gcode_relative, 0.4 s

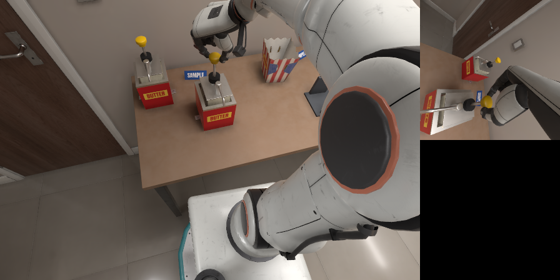R 576 31 1097, 29 -17 -94, 55 83 2, 19, tips 22 37 177, 22 92 178, 9 64 89, -14 61 79, -31 59 72. Base. Head -10 60. Camera 6 145 1548, 49 -9 -87, -17 -98 0

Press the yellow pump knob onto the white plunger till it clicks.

G91 G1 X0.8 Y0.8 Z-7.3 A0.0 B0.0 C0.0 S4.1
